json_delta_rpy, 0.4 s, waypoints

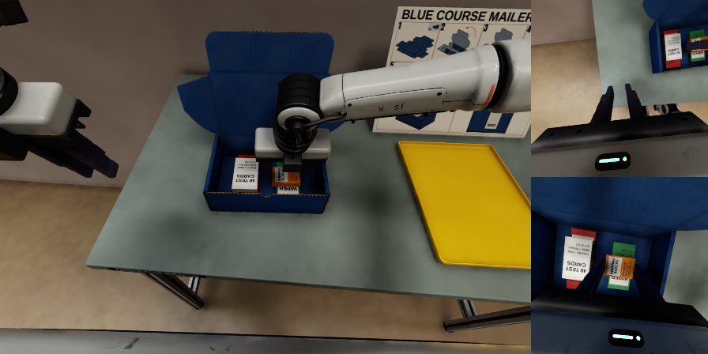R 486 -37 36, 25 0 -97, 0 -100 0, 66. L 374 273 192, 26 0 -97, 0 -100 0, 28. Base. Head 2 54. Camera 143 2 495, 59 2 -81, 3 -100 0

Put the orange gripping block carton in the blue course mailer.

{"right": {"position": {"x": 0.0, "y": -0.2, "z": 1.3}, "grip": 0.64}, "left": {"position": {"x": -0.1, "y": -0.1, "z": -0.2}}, "head": {"pan": 0.1, "tilt": -0.2}}
